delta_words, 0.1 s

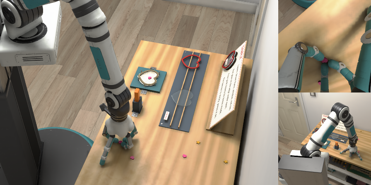R -77 1279 1017, 0 100 0, 97 0 -24, 15, tips 0 -16 132, 113 -36 129, 10 13 132, -9 13 132, -112 -36 129. Base. Camera 1273, 0 70 71, 100 1 0

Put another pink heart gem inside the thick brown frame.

R left 1 down 2 tipaway 0 close 7t500503500i501500499m498497500r502497500l500500500
